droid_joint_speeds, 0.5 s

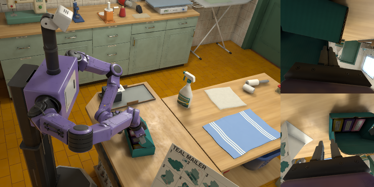R joints 114 41 60 109 -74 -64 57, 534 -116 1028, 31 17 -93, -48 88 0, 24. L joints 64 28 72 116 -132 -142 172, 477 105 948, 88 33 -33, -36 93 -4, 6. Torso joints 828. Base. Camera 495 -1104 2111, 0 79 -62, 99 7 9

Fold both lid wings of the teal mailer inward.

[-0.13, -0.39, 0.32, -0.66, 0.78, -0.82, -1.37, 0.74, 0.00, 0.00, 0.00, 0.00, 0.00, 0.00, 0.00, 1.00, 0.000, 0.000, 0.000, 0.000]
